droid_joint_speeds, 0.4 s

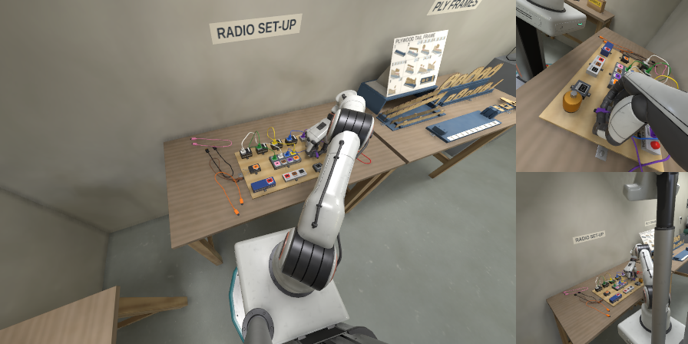R joints 38 59 56 -119 -123 90, 530 -318 10, -21 -3 -98, -10 99 0, 0, tips 27 52 153, 26 81 155, 9 61 97, -14 58 86, -30 57 78. Torso joints 508. Base. Camera 12 136 715, 57 -14 -81, -25 -97 0

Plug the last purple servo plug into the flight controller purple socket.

[0.01, -0.09, 0.05, 0.04, -0.07, 0.04, 1.00, 0.000, 0.000, 0.000, 0.000, 0.000, 0.000, 0.000, 0.002, -0.013, 0.000, 0.002, -0.011, -0.001, 0.004, -0.011, 0.000, 0.000, 0.000, 0.000]
